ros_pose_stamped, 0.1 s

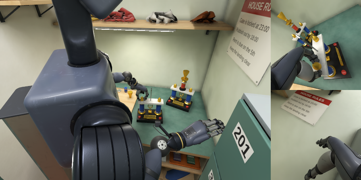R 469 -83 1138, 84 -2 -54, 54 -2 84, 96, tips 15 -12 123, 21 106 124, 4 106 125, -13 107 122, -28 104 102. L 361 427 968, 0 -1 -100, -100 6 0, 24, tips 16 -27 124, 24 -66 125, 6 -66 125, -10 -42 57, -22 -41 52. Base. Camera 78 -360 1602, 24 80 -55, 96 -29 -1
right_pose: {position: {x: 0.4685, y: -0.0832, z: 1.1384}, orientation: {x: 0.628, y: 0.611, z: 0.336, w: 0.345}}
right_gripper: {position: 0.0960}
right_thumb: {thumb_x: 0.0150, thumb_y: -0.0121, thumb_z: 0.1230}
right_index: {index_x: 0.0211, index_y: 0.1057, index_z: 0.1242}
right_middle: {middle_x: 0.0039, middle_y: 0.1064, middle_z: 0.1253}
right_ring: {ring_x: -0.0125, ring_y: 0.1067, ring_z: 0.1216}
right_little: {little_x: -0.0282, little_y: 0.1044, little_z: 0.1022}
left_pose: {position: {x: 0.3605, y: 0.4273, z: 0.9682}, orientation: {x: 0.684, y: -0.730, z: 0.000, w: 0.004}}
left_gripper: {position: 0.0244}
left_thumb: {thumb_x: 0.0155, thumb_y: -0.0269, thumb_z: 0.1243}
left_index: {index_x: 0.0236, index_y: -0.0664, index_z: 0.1252}
left_middle: {middle_x: 0.0059, middle_y: -0.0662, middle_z: 0.1248}
left_ring: {ring_x: -0.0104, ring_y: -0.0423, ring_z: 0.0568}
left_little: {little_x: -0.0220, little_y: -0.0412, little_z: 0.0517}
base: {forward: 0.0000, left: 0.0000, turn_left: 0.000}

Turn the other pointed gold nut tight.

right_pose: {position: {x: 0.4687, y: -0.0833, z: 1.1383}, orientation: {x: 0.628, y: 0.611, z: 0.336, w: 0.345}}
right_thumb: {thumb_x: 0.0149, thumb_y: -0.0120, thumb_z: 0.1231}
right_index: {index_x: 0.0211, index_y: 0.1056, index_z: 0.1243}
right_middle: {middle_x: 0.0039, middle_y: 0.1063, middle_z: 0.1253}
right_ring: {ring_x: -0.0126, ring_y: 0.1067, ring_z: 0.1216}
right_little: {little_x: -0.0282, little_y: 0.1043, little_z: 0.1022}
left_pose: {position: {x: 0.3616, y: 0.4274, z: 0.9682}, orientation: {x: 0.840, y: -0.543, z: -0.002, w: 0.001}}
left_gripper: {position: 0.0250}
left_thumb: {thumb_x: 0.0156, thumb_y: -0.0269, thumb_z: 0.1243}
left_index: {index_x: 0.0236, index_y: -0.0666, index_z: 0.1252}
left_middle: {middle_x: 0.0059, middle_y: -0.0670, middle_z: 0.1248}
left_ring: {ring_x: -0.0104, ring_y: -0.0420, ring_z: 0.0597}
left_little: {little_x: -0.0219, little_y: -0.0406, little_z: 0.0537}
base: {forward: 0.0000, left: 0.0003, turn_left: 0.000}
